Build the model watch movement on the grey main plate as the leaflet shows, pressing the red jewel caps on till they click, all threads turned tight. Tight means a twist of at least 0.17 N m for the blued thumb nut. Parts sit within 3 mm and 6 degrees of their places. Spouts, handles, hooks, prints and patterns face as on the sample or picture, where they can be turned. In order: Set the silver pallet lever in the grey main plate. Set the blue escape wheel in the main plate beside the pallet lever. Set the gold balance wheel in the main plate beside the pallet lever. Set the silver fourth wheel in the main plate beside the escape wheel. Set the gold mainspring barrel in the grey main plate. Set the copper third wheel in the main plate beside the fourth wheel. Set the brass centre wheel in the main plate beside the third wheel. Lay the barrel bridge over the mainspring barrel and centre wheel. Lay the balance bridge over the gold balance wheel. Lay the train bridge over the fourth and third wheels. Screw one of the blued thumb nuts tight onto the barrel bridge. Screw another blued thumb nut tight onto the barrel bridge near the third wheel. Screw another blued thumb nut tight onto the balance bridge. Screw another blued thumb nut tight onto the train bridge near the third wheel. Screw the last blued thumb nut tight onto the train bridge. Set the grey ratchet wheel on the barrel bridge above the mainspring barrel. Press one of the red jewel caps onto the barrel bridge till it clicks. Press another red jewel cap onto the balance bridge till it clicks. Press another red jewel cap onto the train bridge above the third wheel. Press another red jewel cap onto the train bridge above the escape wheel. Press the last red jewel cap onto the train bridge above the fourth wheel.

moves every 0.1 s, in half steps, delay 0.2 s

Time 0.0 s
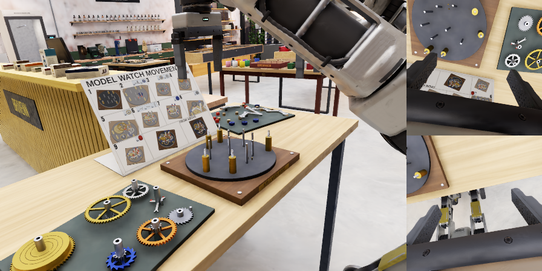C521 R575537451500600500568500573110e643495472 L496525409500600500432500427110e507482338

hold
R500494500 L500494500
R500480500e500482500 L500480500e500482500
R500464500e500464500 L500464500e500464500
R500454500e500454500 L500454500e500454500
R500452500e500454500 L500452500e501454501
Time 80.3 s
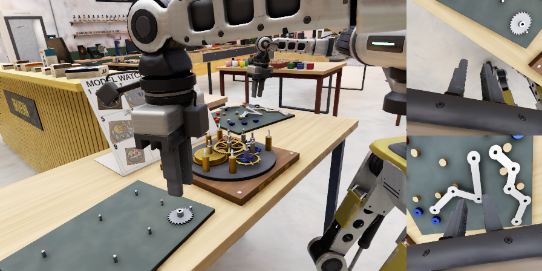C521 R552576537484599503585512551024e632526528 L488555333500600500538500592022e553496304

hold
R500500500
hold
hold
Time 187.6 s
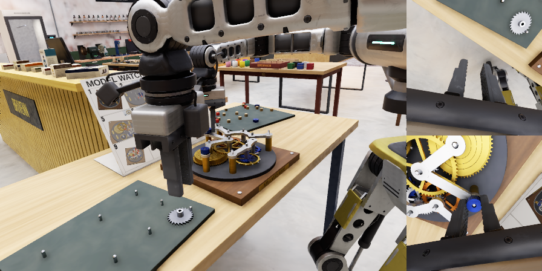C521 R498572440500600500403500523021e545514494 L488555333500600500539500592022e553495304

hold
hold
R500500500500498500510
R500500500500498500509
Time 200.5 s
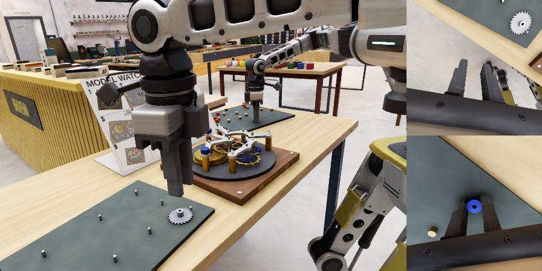C521 R547590510500600500487500401022e612514532 L488555333500600500538500592022e553495304

R498422493e513504501
R495408485e503502500
R489414468
R485434455
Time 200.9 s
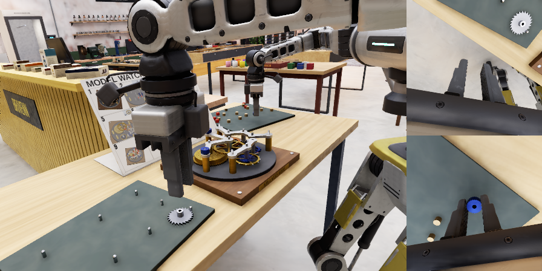C521 R546575508500600500487500401022e614515532 L488555333500600500538500592022e553495304

R488462461500490500500
R492482473500478500500
R494492478500470500500
R491494475500464500500
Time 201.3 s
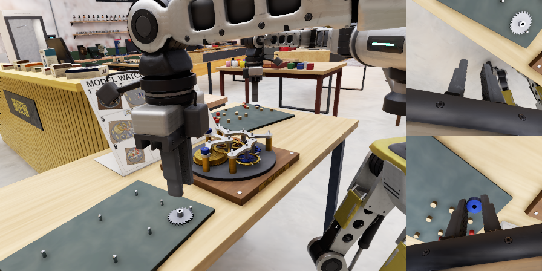C521 R544565501500600500492500400022e608514532 L488555333500600500538500592022e553495304

R489494471500462500500
R489496465500462500500
R488498458500464500500
R485498452500464500500e456492494
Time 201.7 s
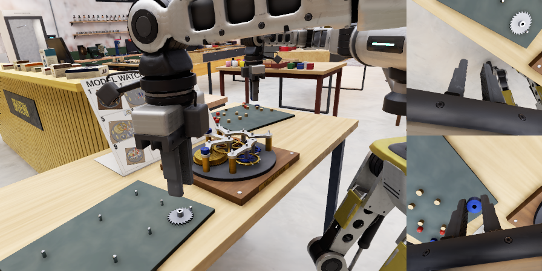C521 R542564494500600500522500402022e603514532 L488555333500600500538500592022e553495304

R483500448500464500500e453488491 Le500504497
R483500445499464501500
R483500445499462501500
R483500445499462499500
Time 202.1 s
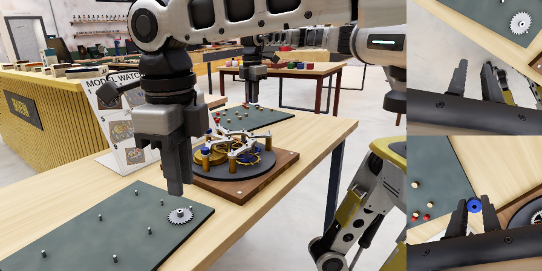C521 R539564484500600501545500411022e593512530 L488555333500600500539500592022e553496304

R483500445500464500500
R483500445500464500500
R483500445500462500500
R483500445500462500500
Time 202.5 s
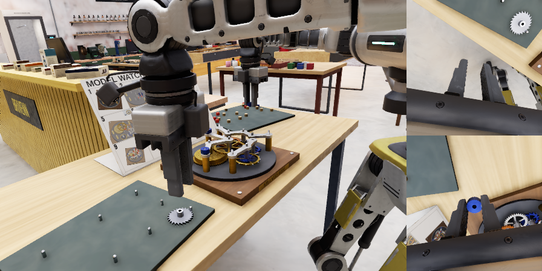C521 R535564472500600500568500426022e581512526 L488555333500600500538500592022e553496304

R483500445499464501500
R482500447499464501500
R482500447500464500500
R483500445500462500500
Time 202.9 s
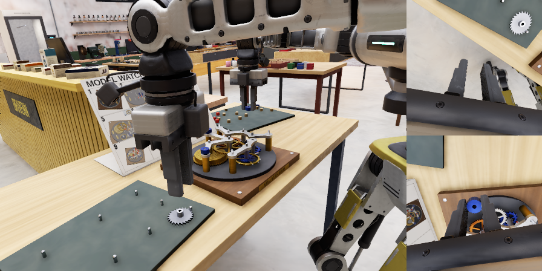C521 R531564459500600500587500451022e570511520 L488555333500600500538500592022e553496304

R483500445500462500500
R483498445500464500500e455494460
R483498445500464500500e458492460
R483500445500462500500e461494460
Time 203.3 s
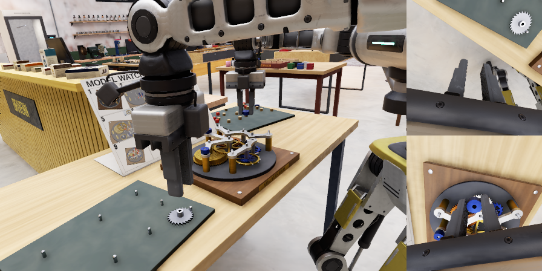C521 R527564448500600500597500475022e559511511 L488555333500600500538500592022e553496304

R485502447500462500500
R483500445500464500500
R482500447499464501500
R482500447497464500500
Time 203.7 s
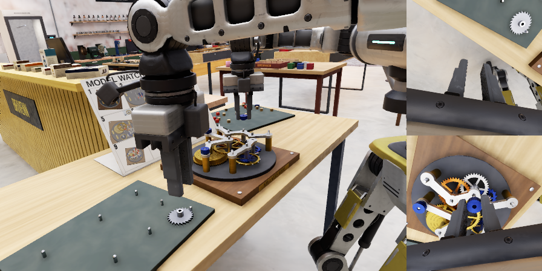C521 R523564435500600501600500506022e550510502 L488555333500600500538500592022e553495304

R483500445500464500500
R483498445500462500500
R483498445500462500500
R483500445499464501500
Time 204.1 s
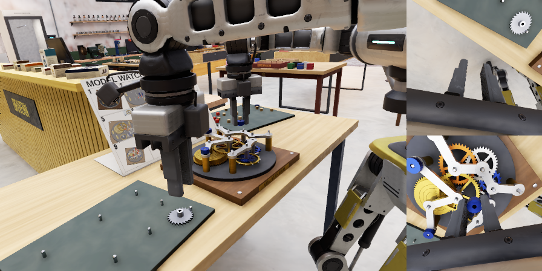C521 R520564425500600500595500530022e544510491 L488555333500600500538500592022e553495304

R483500445499464501500
R483500448500464500500
R486500456500464500500
R491500466499464501500
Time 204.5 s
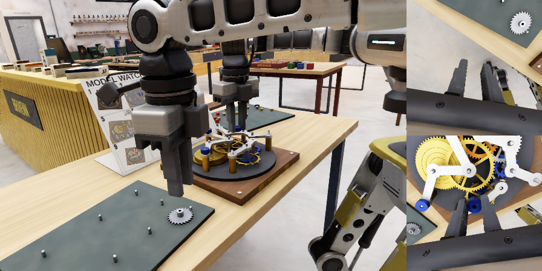C521 R516564413500600500583500555022e539511480 L488555333500600500538500592022e553495304

R491502469499464501500
R488506466500466500500
R489514465500474500500
R491520466500484500500
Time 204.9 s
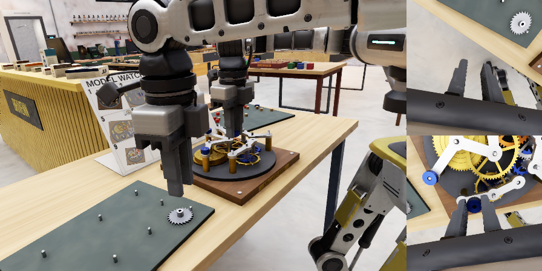C521 R513564404500600500563500578022e537511472 L488555333500600500538500592022e553495304

R494516480500492500500
hold
hold
hold
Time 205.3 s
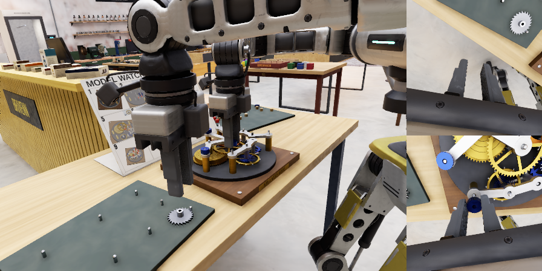C521 R512567399500600500557500582022e536513467 L488555333500600500538500592022e553495304

R500506500
R499514501
R499518501
R500514500
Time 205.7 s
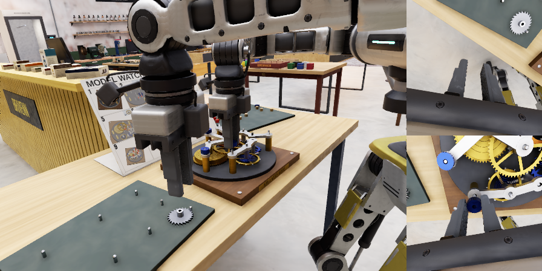C521 R512568399500600500557500582022e536513467 L488555333500600500538500592022e553495304

R500508500
hold
hold
hold
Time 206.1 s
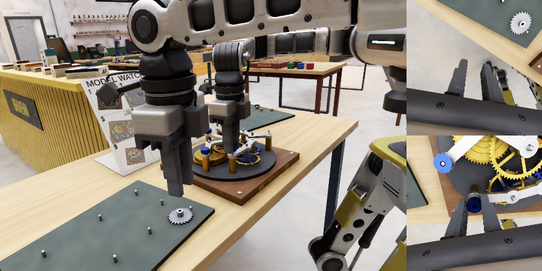C521 R512571400500600500557500582022e536514467 L488555333500600500538500592022e553495304

R500504500
R500508500500508500500
R500506500500546500500
R501502501500586500500
R501502501500606500500
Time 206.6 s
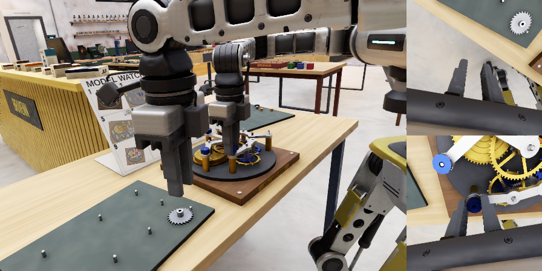C521 R512572400500600500568500573022e536515467 L488555333500600500538500592022e553495304

R501502501500612500500
R501502501500612500500e499492501
R501502501500612500500
R500502500500612500500
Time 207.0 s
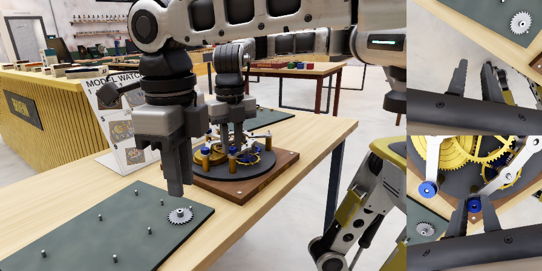C521 R512572400500600500599500511022e536514468 L488555333500600500538500592022e553495304

R500502500500610500500
R500502500500610500500
R500502500500612500500
R500502500500612500500
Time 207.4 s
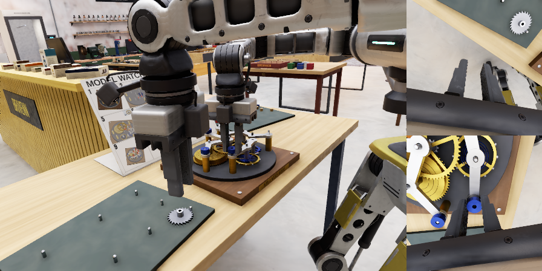C521 R512572400500600500576500435022e536514468 L488555333500600500538500592022e553495304

R500502500500612500500
R500502500500612500500
R500502500500612500500
R500502500500612500500
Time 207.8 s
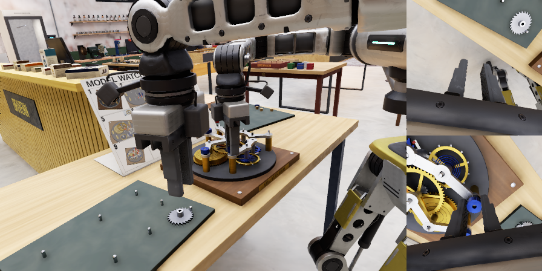C521 R512572399500600500502500400022e536514467 L488555333500600500538500592022e553495304

R500500500500610500500
R500500500500610500500
R500500500500612500500
R499500501500612500500
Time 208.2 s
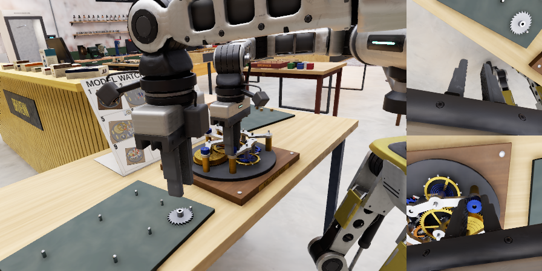C521 R512572399500600500428500430022e536514467 L488555333500600500538500592022e553495304

R499500501500604500500
R499500501500566500500
R500500500500524500500
hold
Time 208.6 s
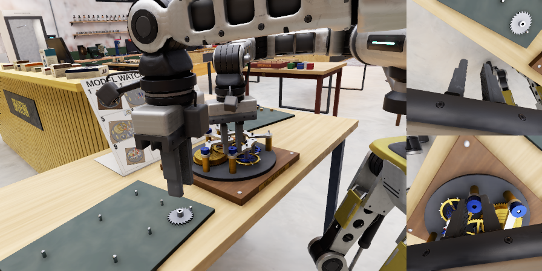C521 R512572399500600500400500500022e536515467 L488555333500600500538500592022e553495304

hold
R500500500500500500510
R500500500500500500509
hold
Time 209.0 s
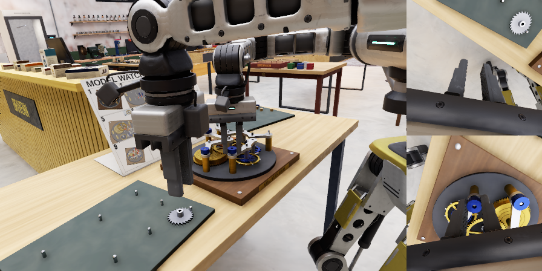C521 R512572399500600500400500505032e536515467 L488555333500600500538500592022e553495304

R500500500
R500500500500492500500
R500500500500454500500
R500500500500412500500
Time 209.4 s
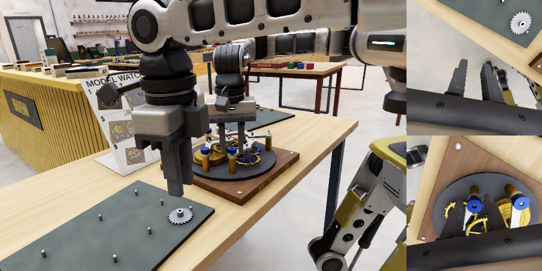C521 R512572399500600500400500503031e536515467 L488555333500600500538500592022e553495304

R500500500500392500500
R500500500500388500500
R500500500500388500500
R500500500500390500500
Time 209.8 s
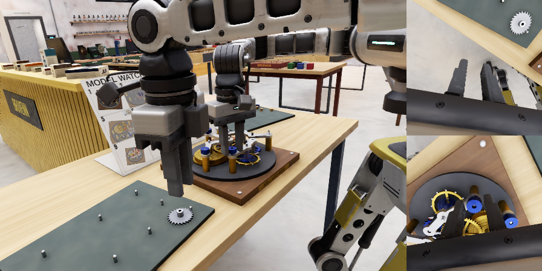C521 R512572399500600500431500428031e536515467 L488555333500600500538500592022e553495304

R500500500500390500500
R500500500500388500500
R500500500500388500500
R500500500500388500500
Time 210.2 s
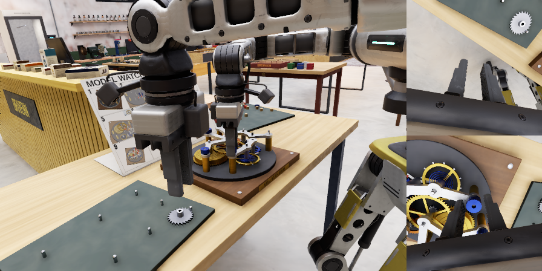C521 R512572399500600500496500400031e536515467 L488555333500600500538500592022e553495304

R500500500500388500500
R500500500500388500500
R500500500500388500500
R500500500500390500500
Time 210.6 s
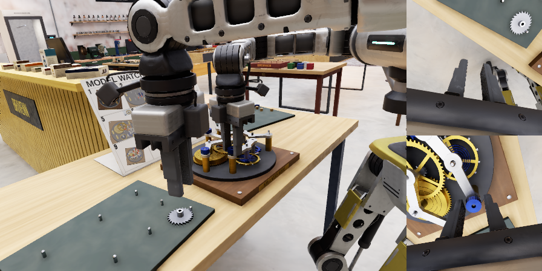C521 R512572399500600500572500430031e536515467 L488555333500600500538500592022e553495304

R499500501500390500500
R499500501500388500500
R500500500500388500500
R501500499500388500500
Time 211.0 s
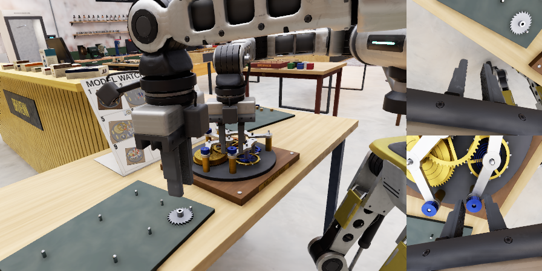C521 R512572399500600500599500516031e536515467 L488555333500600500538500592022e553495304

R500500500500388500500
R500500500500388500500
R500500500500390500500
R500500500501390499500
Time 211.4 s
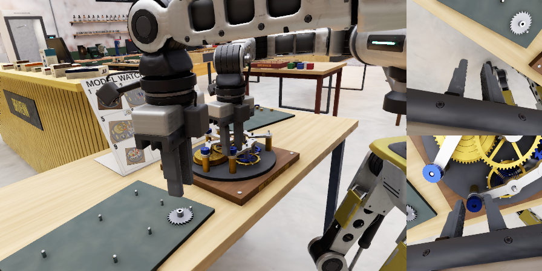C521 R512572399500600500554500584031e536515467 L488555333500600500538500592022e553495304

R500498500501388499500
R500498500500388500500
R500500500500388500500
R500500500500388500500
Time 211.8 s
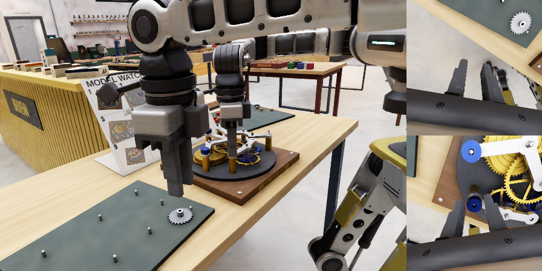C521 R512572399500600500475500597031e536515467 L488555333500600500538500592022e553495304

R500500500500388500500
R500500500500396500500
R500500500500436500500
R500500500500476500500
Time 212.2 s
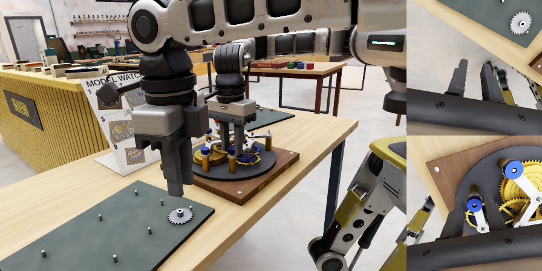C521 R512572399500600500418500557031e536515467 L488555333500600500538500592022e553495304

hold
R500500500500500500470
R500500500500502500500
hold
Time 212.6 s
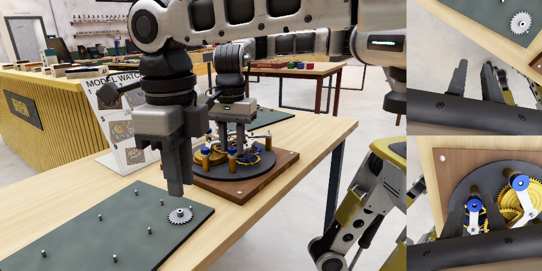C521 R512572399500600500412500548021e536515467 L488555333500600500538500592022e553495304

hold
R500500500500508500500
R500500500500546500500
R500500500500588500500
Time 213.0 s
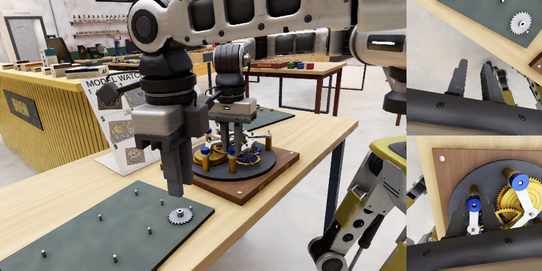C521 R512572399500600500413500550021e536515467 L488555333500600500538500592022e553495304

R500500500500608500500
R500500500500610500500e499492501
R500500500500610500500
R500500500500612500500
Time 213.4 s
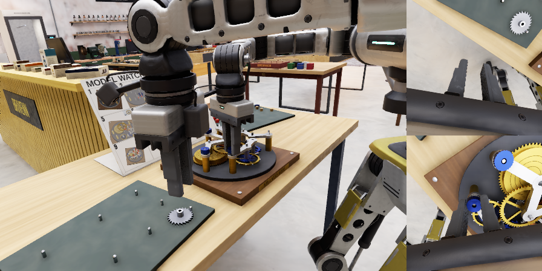C521 R512572399500600500468500595021e536514467 L488555333500600500538500592022e553495304

R500500500500612500500
R500500500500612500500
R500500500500612500500
R500500500500612500500
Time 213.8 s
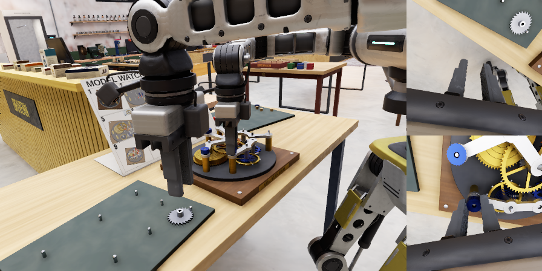C521 R512572399500600500549500587021e536514467 L488555333500600500538500592022e553495304

R500500500500612500500
R500500500500612500500
R500500500500612500500
R500500500500612500500
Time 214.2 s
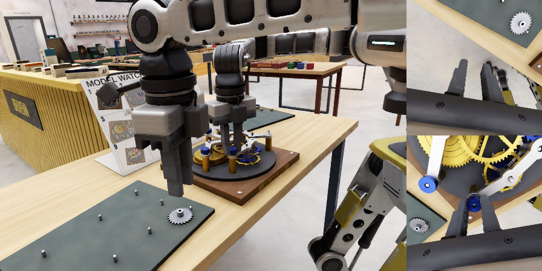C521 R512572399500600500597500522021e536514467 L488555333500600500538500592022e553495304

R500500500500610500500
R500500500500610500500
R500500500500612500500
R500500500500612500500
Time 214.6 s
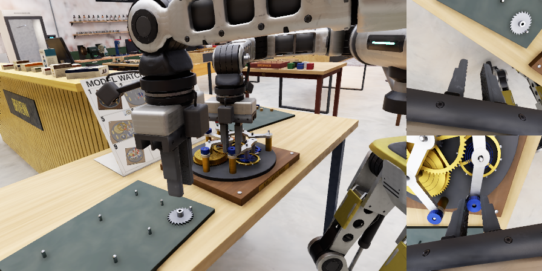C521 R512572399500600500582500443021e536515467 L488555333500600500538500592022e553495304

R500500500500612500500
R500500500500612500500
R500500500500612500500
R500500500500612500500
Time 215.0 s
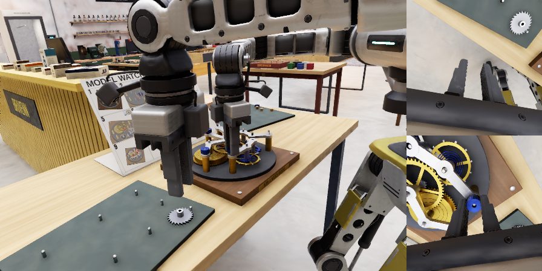C521 R512572399500600500513500401021e536515467 L488555333500600500538500592022e553495304

R500500500500612500500
R500500500500612500500
R500500500500610500500e499492499
R500500500500610500500
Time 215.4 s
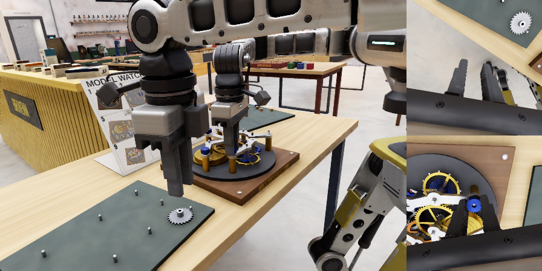C521 R512572399500600500435500424021e536515467 L488555333500600500538500592022e553495304

R500500500500612500500
R500500500500604500500
R500500500500566500500
hold
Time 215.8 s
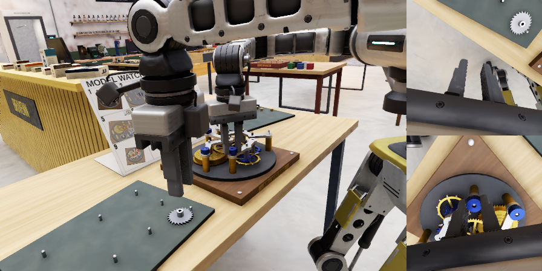C521 R512572399500600500400500500021e536514467 L488555333500600500538500592022e553496304

R500500500500504500500
hold
hold
R500500500500500500510
hold
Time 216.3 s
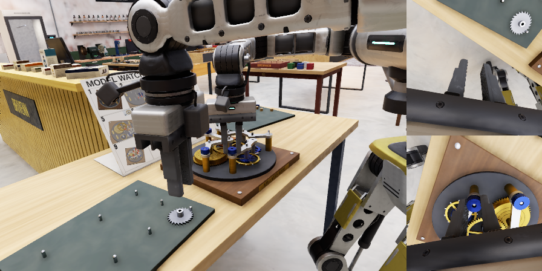C521 R512572399500600500400500505021e536514467 L488555333500600500538500592022e553495304

hold
hold
R500500500500492500500
R500500500500454500500
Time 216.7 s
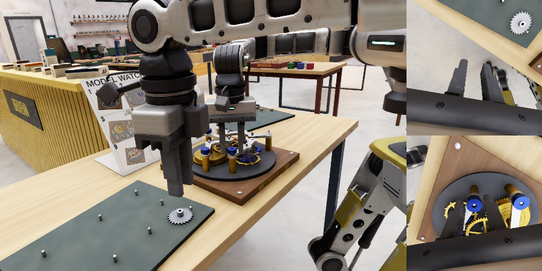C521 R512572399500600500400500505031e536514467 L488555333500600500538500592022e553495304

R500500500500412500500
R500500500500392500500
R500500500500390500500
R500500500500388500500
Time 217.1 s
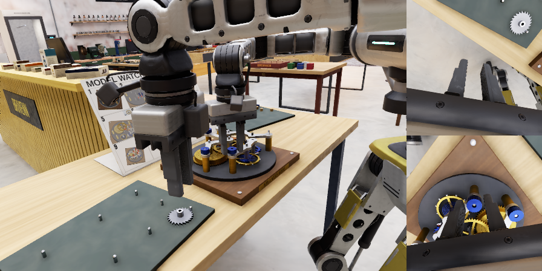C521 R512572399500600500417500444031e536514467 L488555333500600500538500592022e553495304

R500500500500388500500
R500500500500388500500
R500500500500388500500
R500500500500388500500
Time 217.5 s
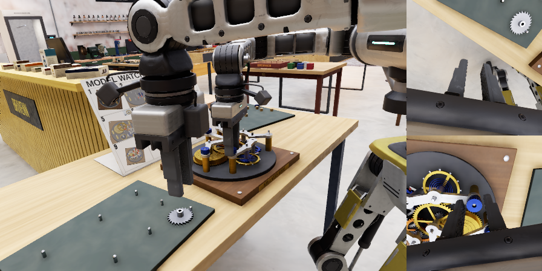C521 R512572399500600500476500403031e536515467 L488555333500600500538500592022e553495304

R500500500500390500500
R500500500500390500500
R500500500499388501500
R500500500499388501500
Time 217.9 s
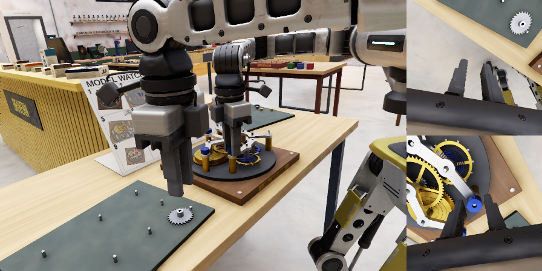C521 R512572400500600500555500417031e536515467 L488555333500600500538500592022e553495304

R500500500500388500500
R500500500500388500500
R500500500500388500500
R500500500500390500500
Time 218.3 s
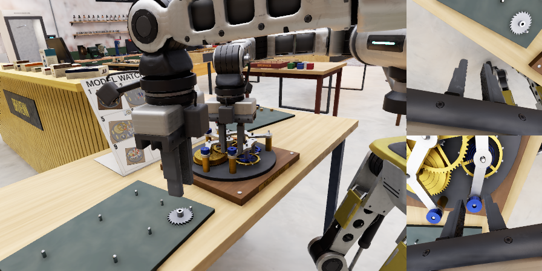C521 R512572399500600500599500485031e536515467 L488555333500600500538500592022e553495304

R500500500500390500500
R500500500500388500500
R500500500500388500500
R500500500500388500500
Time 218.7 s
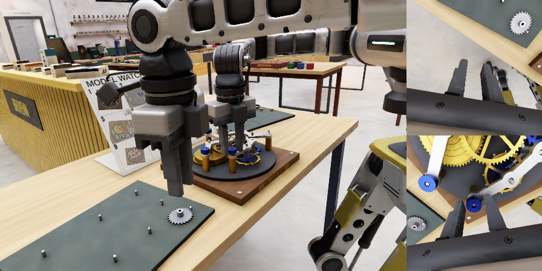C521 R512572399500600500571500571031e536515468 L488555333500600500538500592022e553495304

R500500500500388500500
R500500500500388500500
R500500500500390500500
R500500500500390500500
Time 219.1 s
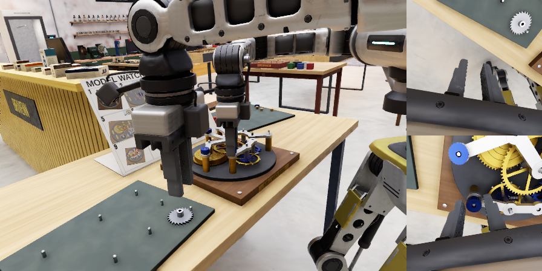C521 R512572399500600500505500600031e536515468 L488555333500600500538500592022e553495304

R500500500500388500500
R500500500500388500500
R500500500500396500500
R499500499500434500500
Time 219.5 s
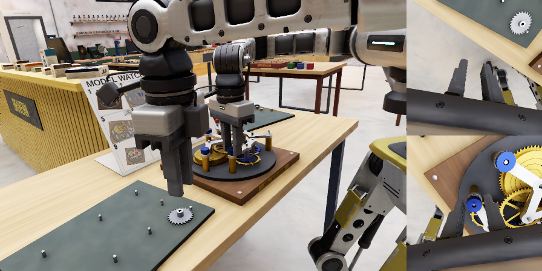C521 R512572400500600500423500564031e536515468 L488555333500600500538500592022e553495304

hold
hold
R500500500500500500470
hold
